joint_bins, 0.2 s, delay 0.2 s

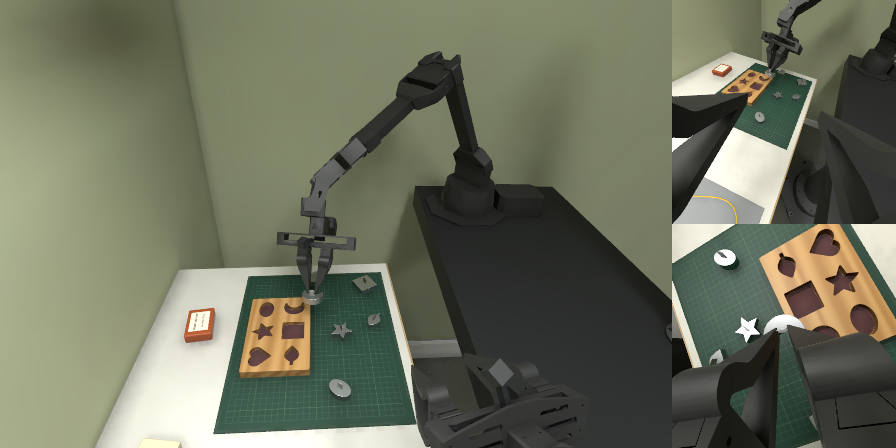R joints 34 31 91 38 42 107, 456 -103 81, 7 55 -84, 99 -15 -1, 9. L joints 31 -20 148 107 37 47, 293 195 226, 34 -87 -35, -94 -33 -11, 66. Camera 406 459 574, 1 -85 -53, -100 -1 0

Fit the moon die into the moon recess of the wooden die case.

128 138 109 109 146 129 18 128 128 128 128 128 128 255
